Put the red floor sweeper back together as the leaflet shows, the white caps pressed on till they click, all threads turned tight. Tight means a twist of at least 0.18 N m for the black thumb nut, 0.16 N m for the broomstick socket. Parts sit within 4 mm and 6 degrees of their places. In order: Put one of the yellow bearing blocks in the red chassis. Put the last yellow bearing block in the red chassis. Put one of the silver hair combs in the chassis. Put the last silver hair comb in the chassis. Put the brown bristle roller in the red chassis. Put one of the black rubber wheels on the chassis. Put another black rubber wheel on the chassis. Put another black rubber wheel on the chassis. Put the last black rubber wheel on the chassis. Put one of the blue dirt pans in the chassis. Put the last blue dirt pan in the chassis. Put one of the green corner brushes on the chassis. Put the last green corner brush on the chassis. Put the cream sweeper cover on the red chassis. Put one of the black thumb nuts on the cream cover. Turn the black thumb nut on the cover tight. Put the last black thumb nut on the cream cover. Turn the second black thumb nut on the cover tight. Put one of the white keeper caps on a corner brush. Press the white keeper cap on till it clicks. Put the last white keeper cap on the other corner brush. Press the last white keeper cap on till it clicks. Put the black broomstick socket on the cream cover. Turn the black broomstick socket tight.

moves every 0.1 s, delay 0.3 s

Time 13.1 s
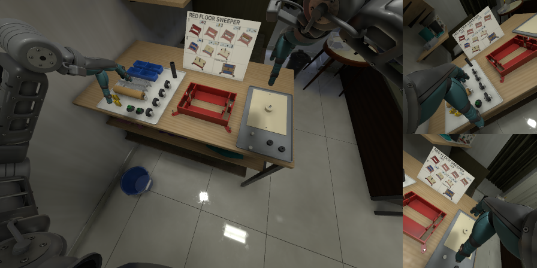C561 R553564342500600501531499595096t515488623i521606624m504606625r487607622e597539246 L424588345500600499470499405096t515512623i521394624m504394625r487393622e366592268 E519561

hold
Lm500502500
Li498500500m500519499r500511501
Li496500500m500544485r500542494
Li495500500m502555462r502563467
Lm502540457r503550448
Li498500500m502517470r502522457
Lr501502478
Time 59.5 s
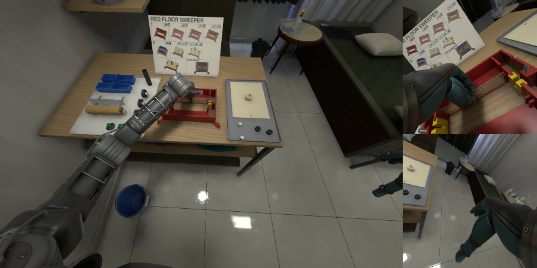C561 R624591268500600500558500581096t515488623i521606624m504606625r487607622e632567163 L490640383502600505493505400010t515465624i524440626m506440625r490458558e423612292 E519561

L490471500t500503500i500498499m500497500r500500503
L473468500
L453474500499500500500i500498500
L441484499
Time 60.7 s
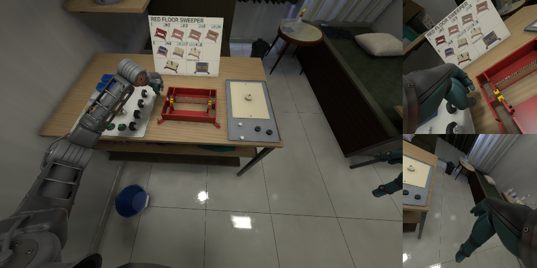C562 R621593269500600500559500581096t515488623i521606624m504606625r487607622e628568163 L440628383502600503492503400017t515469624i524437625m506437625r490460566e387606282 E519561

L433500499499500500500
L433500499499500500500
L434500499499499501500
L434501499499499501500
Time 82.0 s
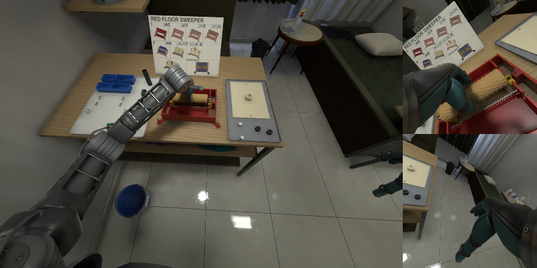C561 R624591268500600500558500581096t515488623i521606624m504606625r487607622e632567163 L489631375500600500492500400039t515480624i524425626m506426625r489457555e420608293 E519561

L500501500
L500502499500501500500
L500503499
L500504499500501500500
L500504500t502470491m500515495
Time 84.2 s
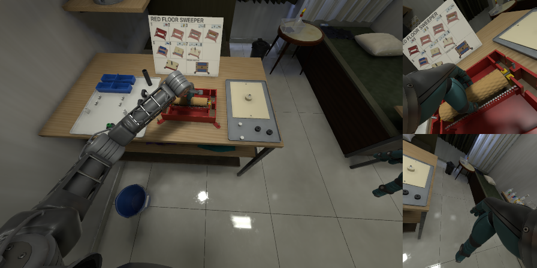C561 R624591268500600500558500581096t515488623i521606624m504606625r487607622e632567163 L489635375500600500491500400044t514482624i524423626m507423625r489457555e419610292 E519561

L500501499
L500499499t501501500m500502500r500500504
L500497499t500499500
L500488500t500498500m499503500r500500502
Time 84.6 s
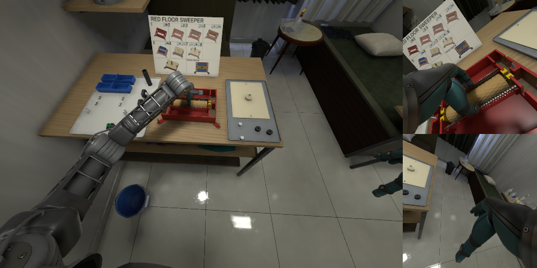C561 R624592268500600500558500581096t515488623i521606624m504606625r487607622e632567163 L489636375500600500491500400053t515488624i524420626m507419625r490460563e419610292 E519561

L499479499500501500500t500494500i500506500m499501500
L490472495500506501500t500488500i500512500m500499500
L478471490500513501500t500499500i499501500m500501500
L465478484500521500500t500491499i499503499m500509499r500500499
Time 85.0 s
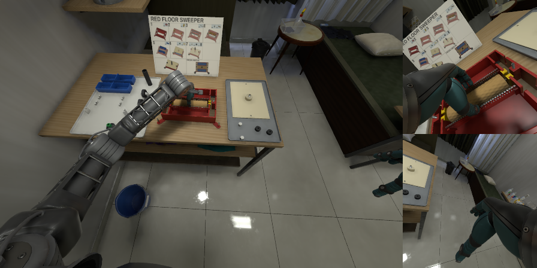C561 R624591268500600500558500581096t515488623i521606624m504606625r487607622e632567163 L489631374500600500491500400050t515486624i524421626m506421625r490460566e419609292 E519561

L457489478500526500500t500497500i500504500m500505500r500501500
L453497476499528500500i500505500m500505500r500501500
L453500476499529500500t500498500i500503500m500504500r500500501
L453502477499529500500m500505500
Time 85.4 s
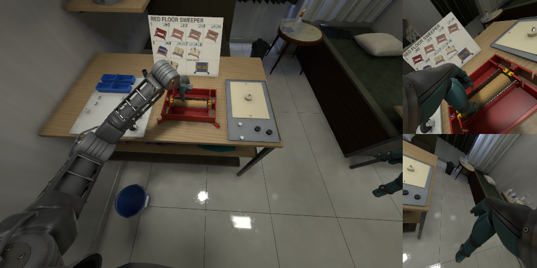C561 R624591268500600500558500581096t515488623i521606624m504606625r487607622e632567163 L476622368500600501465501406034t515477624i524429625m506426625r490460566e404607288 E519561

L453502476499529500500t500492499i500505499m500503499r500499499
L453502476499529500500t501481495i499510497m500508497r500500497
L453502477500529500500t500498500i500501500m500502500r500500499
L453502477500529500500t499507501i500495501m500499501r500500501
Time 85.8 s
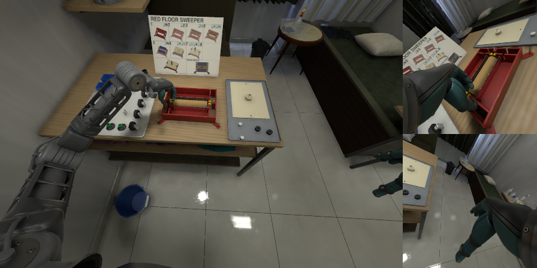C561 R624591268500600500558500581096t515488623i521606624m504606625r487607622e632567163 L457623359500600500430500428027t515474624i524432625m506431625r490460566e383602277 E519561

L453502477499529501500t499511503
L453503477499529501500
L454505478499528500500
L457508479499526500500
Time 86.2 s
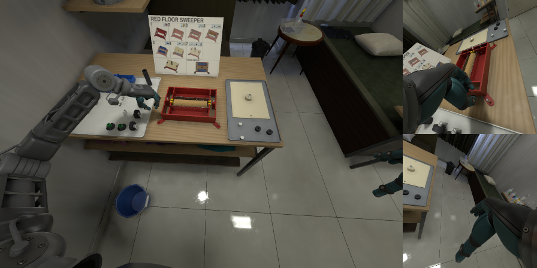C561 R624591268500600500558500581096t515488623i521606624m504606625r487607622e632567163 L440623350500600501409500458024t515471624i523433625m506433625r490460565e371594267 E519561

L463512482499523500500
L475516488499516501500
L486518493499508501500
L495512497
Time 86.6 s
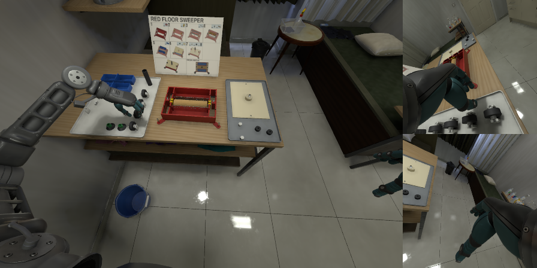C561 R624592268500600500558500581096t515488623i521606624m504606625r487607622e632567163 L422625341500600501400500495028t515475625i523432625m506432625r490460566e365588261 E519561

L498505499500501500500
L500500500
hold
hold
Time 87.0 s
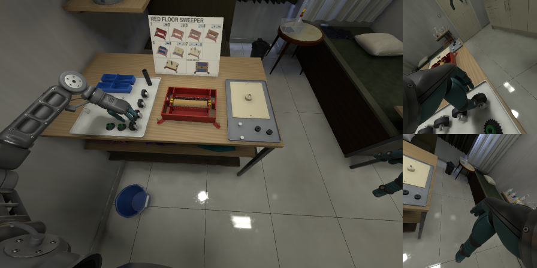C561 R624591268500600500558500581096t515488623i521606624m504606625r487607622e632567163 L417631338500600500400500506028t515475625i523432625m506432625r490460566e365589260 E519561

hold
L500504500
L500508501e500500500
L500512501
L500513501
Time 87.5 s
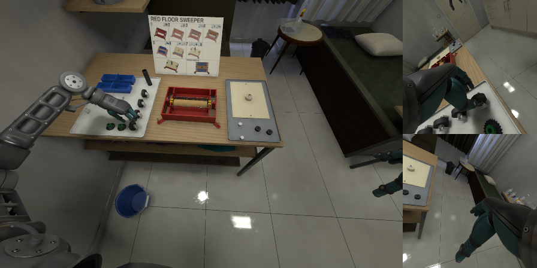C561 R624591268500600500558500581096t515488623i521606624m504606625r487607622e632567163 L417631338500600500400500507028t515475625i523432625m506432625r490460566e365589260 E519561

L500512500
L500509499
hold
hold
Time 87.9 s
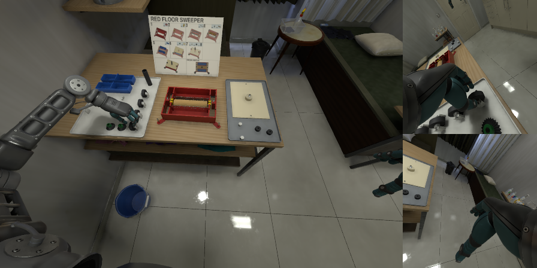C561 R624591268500600500558500581096t515488623i521606624m504606625r487607622e632567163 L417636339500600500400500507028t515475625i523432625m506432625r490460566e365590260 E519561

L500500501
Lt500493499i500504500m500504500
hold
Lt500494500i500504500m500504500
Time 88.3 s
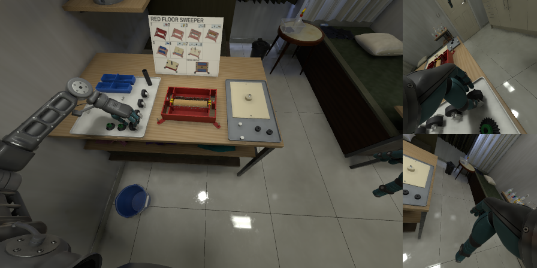C561 R624591268500600500558500581096t515488623i521606624m504606625r487607622e632567163 L417637339500600500400500507028t515475625i523432625m506432625r490460566e365590259 E519561

Lt500497500i500504500m500504500
Lt500497500i500504500m500504500
Lt500496500i500504500m500504500
Li500504500m500504500
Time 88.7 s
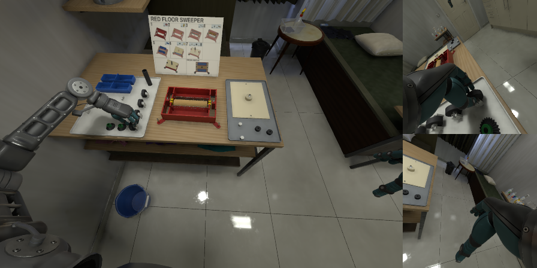C561 R624591268500600500558500581096t515488623i521606624m504606625r487607622e632567163 L417637339500600500400500507016t515468624i523436625m506437625r490460566e366590260 E519561

Lt500501500i500505500m500499500
Lt500497498i500501499m500501499
Lt501492497i499502498m500503498r500500497
Lt501490498i499502499
